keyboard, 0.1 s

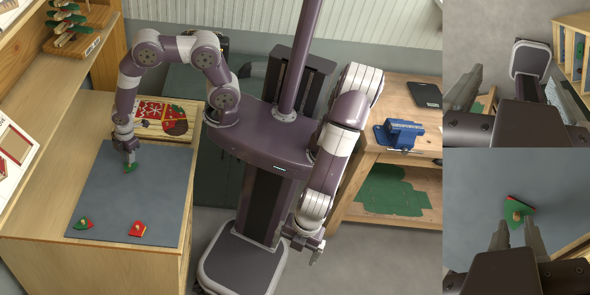R -275 1060 944, 0 100 0, -79 -1 62, 25. L 264 892 489, 0 100 0, -89 0 45, 94. Base. Camera 1127, 5 72 69, 100 -7 0

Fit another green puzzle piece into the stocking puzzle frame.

R> f5
